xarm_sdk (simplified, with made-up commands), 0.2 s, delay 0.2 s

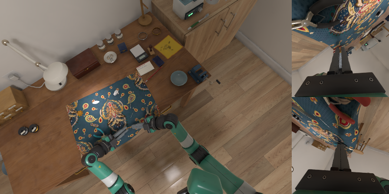R 534 85 805, 38 74 -56, -91 17 -38, 0. L 544 137 809, 29 -78 -55, 86 -5 51, 6. Base. Camera 359 4 1697, 32 -7 -95, -47 -88 -10
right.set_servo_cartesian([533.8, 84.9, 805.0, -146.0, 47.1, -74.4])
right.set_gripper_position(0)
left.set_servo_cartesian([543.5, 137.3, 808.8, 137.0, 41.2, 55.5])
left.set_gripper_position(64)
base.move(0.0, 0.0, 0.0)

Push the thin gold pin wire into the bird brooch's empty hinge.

right.set_servo_cartesian([533.3, 82.5, 804.1, -145.8, 47.4, -74.1])
left.set_servo_cartesian([543.6, 135.8, 808.5, 136.9, 41.4, 55.3])
left.set_gripper_position(35)
base.move(0.0, -0.1, 0.0)
